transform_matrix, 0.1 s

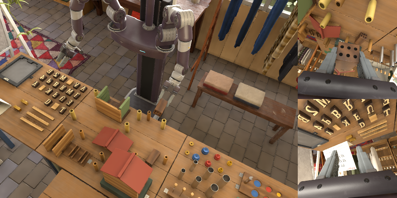R 462 -380 231, 64 -30 -71, 43 90 0, 44. L 409 367 255, 67 -8 -74, -7 98 -18, 48. Base. Camera 1193 629 1352, -55 -25 -80, -49 87 6
right matrix: -0.640 0.429 0.638 0.462 0.306 0.903 -0.301 -0.380 -0.705 0.002 -0.709 0.231; gripper: 0.044
left matrix: -0.737 -0.074 0.672 0.409 -0.176 0.981 -0.085 0.367 -0.652 -0.181 -0.736 0.255; gripper: 0.048
base: 0.000 0.000 0.000

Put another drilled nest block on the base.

right matrix: -0.640 0.429 0.637 0.462 0.306 0.903 -0.301 -0.380 -0.705 0.002 -0.709 0.231
left matrix: -0.725 -0.162 0.670 0.394 -0.279 0.958 -0.070 0.308 -0.630 -0.238 -0.739 0.271; gripper: 0.039
